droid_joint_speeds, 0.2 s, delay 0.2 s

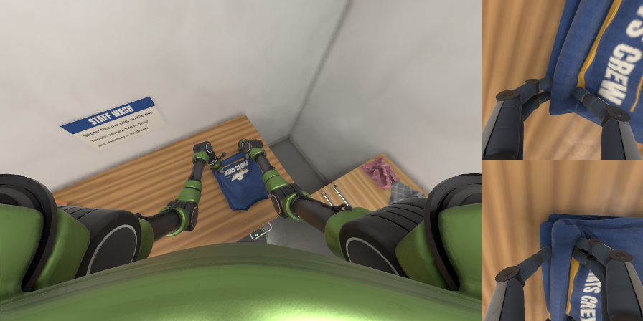R joints -19 19 55 21 -32 147, 616 -21 895, 10 2 -99, -80 -60 -9, 35, tips 0 -26 146, 12 28 147, -12 24 147. L joints -4 10 72 26 -95 45, 519 149 895, 24 3 -97, -69 -70 -19, 33, tips 0 26 145, 12 -25 147, -12 -24 147. Torso joints 838. Base. Head 0 63. Camera 98 1 1823, 45 0 -89, 0 -100 0

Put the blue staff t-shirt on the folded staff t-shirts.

[-0.01, 0.05, -0.07, -0.01, 0.02, 0.01, 0.62, 0.000, -0.012, 0.000, 0.000, 0.007, 0.000, 0.000, 0.008, 0.000, 0.03, 0.03, -0.03, -0.01, 0.00, -0.03, 0.64, 0.000, 0.012, 0.000, 0.000, -0.012, 0.000, 0.000, -0.012, 0.000, 0.000, 0.000, 0.000, 0.00, 0.00, 0.00]
